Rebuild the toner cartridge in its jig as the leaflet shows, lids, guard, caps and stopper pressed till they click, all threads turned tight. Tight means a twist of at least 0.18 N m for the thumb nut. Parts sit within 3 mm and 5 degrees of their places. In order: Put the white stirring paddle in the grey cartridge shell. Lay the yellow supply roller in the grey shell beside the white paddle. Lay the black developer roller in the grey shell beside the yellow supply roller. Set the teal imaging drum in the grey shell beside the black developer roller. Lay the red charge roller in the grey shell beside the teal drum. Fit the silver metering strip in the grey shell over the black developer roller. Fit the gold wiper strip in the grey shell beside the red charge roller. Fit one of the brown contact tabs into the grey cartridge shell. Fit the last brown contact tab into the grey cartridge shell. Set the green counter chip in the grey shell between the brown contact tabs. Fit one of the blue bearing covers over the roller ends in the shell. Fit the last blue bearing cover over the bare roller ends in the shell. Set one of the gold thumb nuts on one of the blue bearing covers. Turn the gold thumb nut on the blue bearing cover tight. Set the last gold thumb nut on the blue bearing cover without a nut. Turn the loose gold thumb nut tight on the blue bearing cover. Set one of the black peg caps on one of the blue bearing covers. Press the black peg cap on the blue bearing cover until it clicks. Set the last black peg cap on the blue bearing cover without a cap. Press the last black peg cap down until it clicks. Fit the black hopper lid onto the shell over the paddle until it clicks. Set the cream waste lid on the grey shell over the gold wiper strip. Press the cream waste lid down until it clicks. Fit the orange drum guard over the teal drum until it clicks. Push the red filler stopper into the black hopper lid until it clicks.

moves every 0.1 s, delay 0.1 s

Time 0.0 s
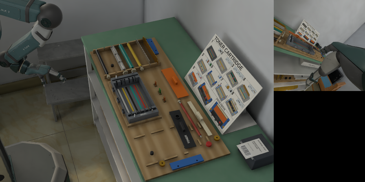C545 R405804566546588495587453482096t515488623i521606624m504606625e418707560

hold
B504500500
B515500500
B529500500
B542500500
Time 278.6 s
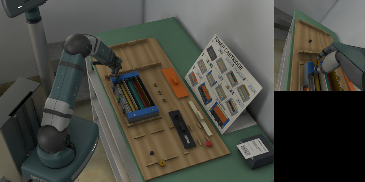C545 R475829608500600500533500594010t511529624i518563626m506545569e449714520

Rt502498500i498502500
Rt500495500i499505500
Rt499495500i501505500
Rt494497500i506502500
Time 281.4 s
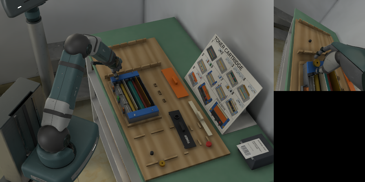C545 R475829608500600500533500594009t499529625i531563626m506545569e449714520

Rt511515498i492485496
Rt512514497i492485495
Rt513509499i494489496
Rt514509499
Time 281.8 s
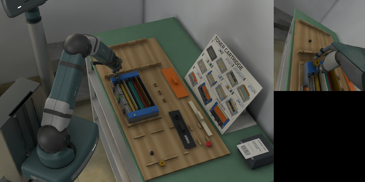C545 R475829608500600500533500594001t501535624i527558625m506545569e449714520

Rt514510498i494489495
Rt514511497
Rt515512496i494488495
Rt515513495i494487494
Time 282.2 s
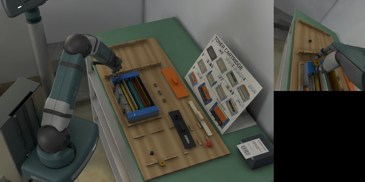C545 R475829608500600500533500594004t503533624i525560625m506545569e449714520

Rt515514495
R501500499t514515495i496486495
hold
Rt508510497i499490497
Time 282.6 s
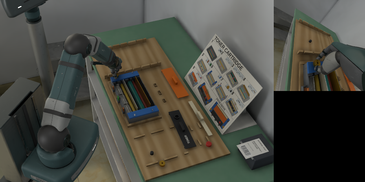C545 R475829608500600500533500594009t509530624i518562625m506545569e449714520

Rt506500499i498500499
Rt505494500i498506500
hold
hold
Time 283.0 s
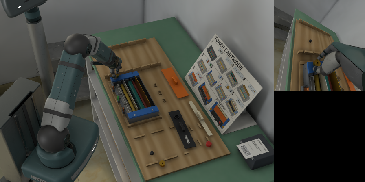C545 R475829608500600500533500594015t514526623i515567625m506545569e449714520

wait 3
Ri500501500m500499503
Rt501500501m500499504
Rm500499504
Rt501499501i500502501
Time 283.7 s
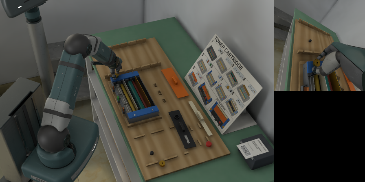C545 R475829608500600500533500594018t514523624i515570626m506544572e449714520

Rt500492502i500510502m499501513
Rt500481502i504519502m498509532
Rt500472499i504525499m497543547
Rt501477498i507522497m500557537
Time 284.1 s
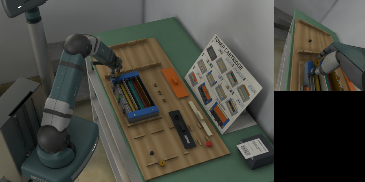C545 R475829608500600500533500594033t515515626i516581628m506544589e449714520

Rt501485498i506516497m502545517
Rt500491498i504509498m503521502
Rm501511499
hold
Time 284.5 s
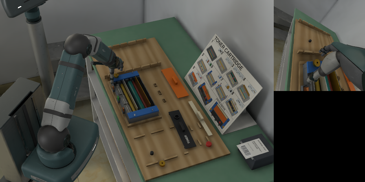C545 R475829608500600500533500594094t516492624i523604625m506598626e449714520

hold
R499499500499495496500t500511501i500488501m500488500
R498498500498489492500m500488500
R498499500498487491500t500514501i500488500m500488500
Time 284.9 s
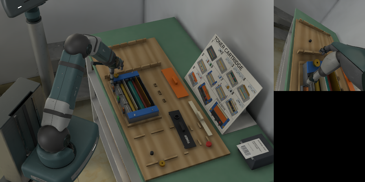C545 R475829608502600499530500595096t515491624i524602625m506603625e449714520

R498500500498487491500t500512500i500489500m500488500
R498500500499487491500t500512500i500488500m500488500
R498500499499487491500t500512500i500488500m500488500
R498500499499488491500t500511500i500489500m500489500
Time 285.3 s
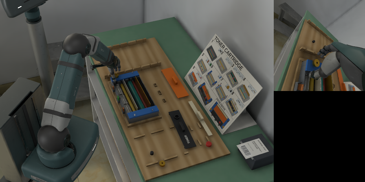C545 R475829608514599498513500599066t515506625i523587626m506587625e448714520

R498500499500489491500t500501500i500499500m500499500
R499500500500493494500t500506499i500497499m500497499
Rt500503500i500498500m500497500
R500500500
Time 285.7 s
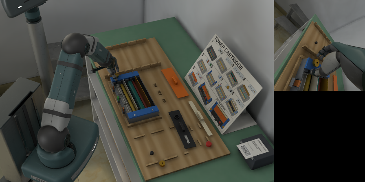C545 R475829608527596501496500600047t515515625i523578626m506578625e447714520

Rt500503500i500498500m500498500
Ri500497500m500498500
Rt500505499m500497499
Rt499500500i501500500m501500500
